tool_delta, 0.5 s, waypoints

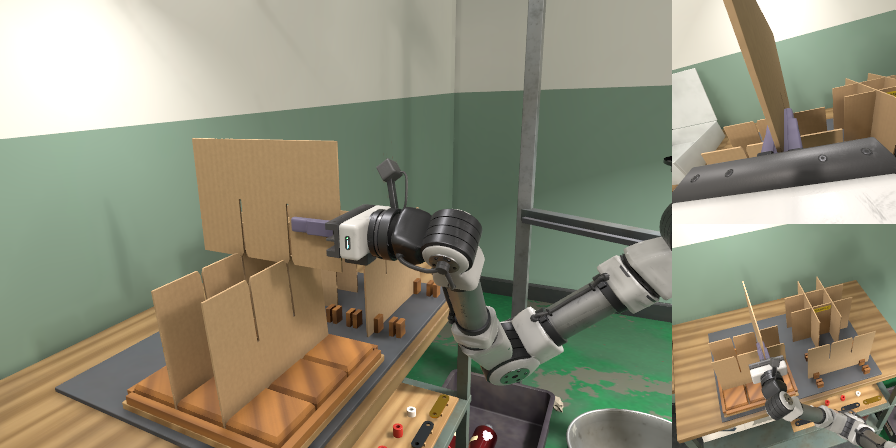R -58 190 705, -87 0 50, 50 0 87, 3. Base. Camera 458, -1 26 96, 100 4 0

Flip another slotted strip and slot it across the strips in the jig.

R371499497499499500497 B500500500
